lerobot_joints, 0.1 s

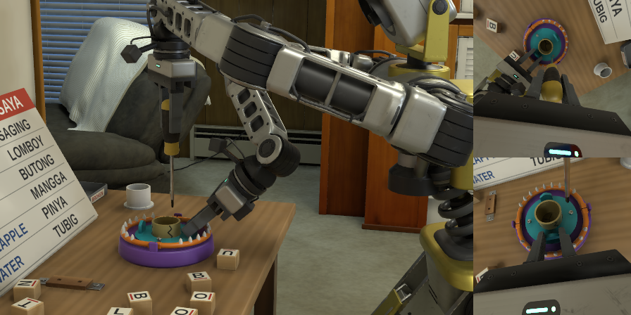R joints 102 3 -118 116 -130 90 132, 429 -11 51, 72 -15 -68, -20 -98 0, 26. L joints 110 -1 -89 63 107 -99 -88, 469 -53 232, 2 -1 -100, 45 -89 2, 32. Torso joints 310. Base. Camera 366 1322 522, -1 -97 -25, -100 1 1
{"right_j1.pos": 101.9, "right_j2.pos": 3.3, "right_j3.pos": -118.2, "right_j4.pos": 115.7, "right_j5.pos": -129.6, "right_j6.pos": 89.8, "right_j7.pos": 132.1, "right_grip.pos": 24, "left_j1.pos": 110.0, "left_j2.pos": -0.7, "left_j3.pos": -88.9, "left_j4.pos": 62.7, "left_j5.pos": 107.1, "left_j6.pos": -98.7, "left_j7.pos": -88.3, "left_grip.pos": 29, "t1.pos": 309.7, "forward.pos": 0.0, "left.pos": 0.0, "turn_left.pos": 0.0}

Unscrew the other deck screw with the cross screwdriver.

{"right_j1.pos": 101.8, "right_j2.pos": 3.4, "right_j3.pos": -118.2, "right_j4.pos": 115.6, "right_j5.pos": -129.6, "right_j6.pos": 89.6, "right_j7.pos": 132.0, "right_grip.pos": 15, "left_j1.pos": 108.8, "left_j2.pos": -1.9, "left_j3.pos": -87.9, "left_j4.pos": 62.2, "left_j5.pos": 105.2, "left_j6.pos": -98.8, "left_j7.pos": -112.6, "left_grip.pos": 20, "t1.pos": 309.3, "forward.pos": 0.0, "left.pos": 0.0, "turn_left.pos": 0.0}
